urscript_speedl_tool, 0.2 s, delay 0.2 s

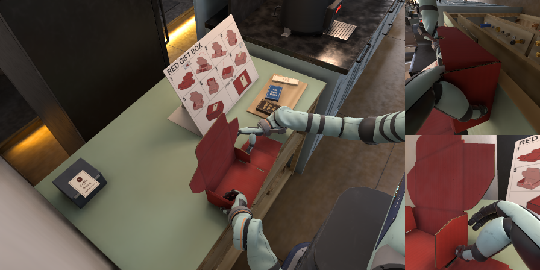R 63 819 576, -48 51 -71, -88 -34 34, 40, tips 13 13 104, 18 65 105, 4 66 105. L 11 826 383, -61 70 37, -51 0 -86, 22, tips 13 -22 105, 18 -58 105, 3 -55 106. Base. Camera 853, -6 78 62, 100 7 0

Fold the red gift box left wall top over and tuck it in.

speedl(in_tool([0.020, -0.006, 0.056, 0.00, 0.00, 0.00]), a=5) # right
rq_move(127) # right
set_thumb([0.000, 0.000, 0.000]) # right
set_index([0.000, 0.000, 0.000]) # right
set_middle([0.000, 0.000, 0.000]) # right
speedl(in_tool([0.000, 0.000, 0.000, 0.00, 0.00, 0.00]), a=5) # left
rq_move(192) # left
set_thumb([0.000, 0.000, 0.000]) # left
set_index([0.000, 0.000, 0.000]) # left
set_middle([0.000, 0.000, 0.000]) # left
set_base([0.000, 0.000, 0.00])
